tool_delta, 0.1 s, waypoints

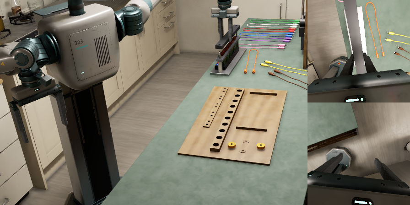R -429 692 1204, 0 100 0, -79 0 -62, 128. L 281 809 2156, 0 100 0, 91 0 -42, 35. Base. Camera 960, -5 47 88, 99 11 0

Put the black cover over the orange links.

R500501500500500500500 L498500512500503500465 B499500500
